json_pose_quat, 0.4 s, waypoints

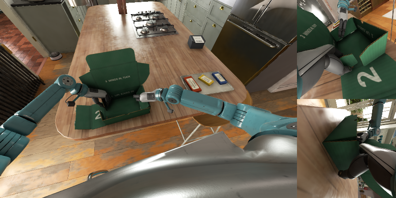R 471 -114 950, 65 3 -76, 13 98 15, 52, tips 15 20 125, 21 84 126, 4 89 125. L 494 116 936, -17 -4 -98, -14 99 -2, 0, tips 14 -39 124, 20 -52 125, 4 -53 123. Base. Head -18 55. Camera 99 -22 1475, 55 -18 -82, -31 -95 0
{"right": {"position": [0.471, -0.114, 0.950], "rotation": [0.342, 0.089, 0.934, 0.047], "gripper": 0.052, "thumb": [0.015, 0.020, 0.125], "index": [0.021, 0.084, 0.126], "middle": [0.004, 0.089, 0.125]}, "left": {"position": [0.494, 0.116, 0.936], "rotation": [0.086, 0.067, -0.994, 0.014], "gripper": 0.000, "thumb": [0.014, -0.039, 0.124], "index": [0.020, -0.052, 0.125], "middle": [0.004, -0.053, 0.123]}, "base": [0.000, 0.000, 0.000], "head": [-0.316, 0.959]}

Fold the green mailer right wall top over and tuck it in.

{"right": {"position": [0.474, -0.114, 0.949], "rotation": [0.340, 0.090, 0.935, 0.046], "gripper": 0.040, "thumb": [0.016, 0.031, 0.123], "index": [0.021, 0.077, 0.126], "middle": [0.004, 0.085, 0.125]}, "left": {"position": [0.487, 0.118, 0.916], "rotation": [0.104, 0.063, -0.993, 0.000], "gripper": 0.001, "thumb": [0.016, -0.047, 0.122], "index": [0.020, -0.048, 0.123], "middle": [0.005, -0.052, 0.125]}}
